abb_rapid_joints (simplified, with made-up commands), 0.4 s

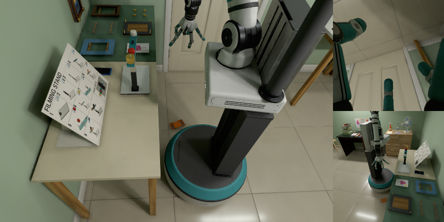R joints 64 28 125 -2 19 3, 255 -406 905, 5 -13 -99, 42 -90 13, 106, tips 0 -61 147, 111 -36 131, 36 49 147, -36 49 147, -106 -34 135. Torso joints 739. Base. Camera 281 753 1647, 3 -62 -78, -99 -11 5
MoveAbsJ [63.9,28.1,125.3,-2.0,18.9,2.6], v10, fine, tool0;
g_MoveTo 106.2;
Set_thumb [0.0,-61.2,146.7];
Set_index [110.8,-35.6,131.2];
Set_middle [36.1,49.3,146.9];
Set_ring [-35.8,49.4,146.8];
Set_little [-105.8,-34.2,135.5];
Set_torso [738.9];
Set_base [0.0,0.0,0.0];

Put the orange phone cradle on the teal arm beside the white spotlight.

MoveAbsJ [66.8,45.2,116.3,-0.5,16.9,-5.5], v300, fine, tool0;
g_MoveTo 106.8;
Set_thumb [0.0,-60.8,146.7];
Set_index [114.0,-36.6,127.9];
Set_middle [36.2,49.6,146.9];
Set_ring [-36.1,49.5,146.7];
Set_little [-110.0,-35.5,131.4];
Set_base [0.0,-0.2,0.0];
